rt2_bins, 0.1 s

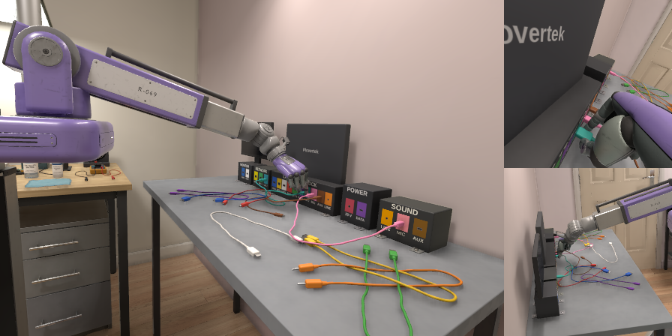R 725 -4 54, 36 5 -93, 27 -96 6, 0, tips 12 41 121, 15 66 123, 7 33 70, -8 28 64, -17 31 56. Base. Camera 262 -756 248, 35 93 -14, 94 -34 5

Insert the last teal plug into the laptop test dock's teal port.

0 126 128 128 128 128 128 255 128 126 129 128 130 129 128 128 128 128 128 128 128 128 128 128 128 128
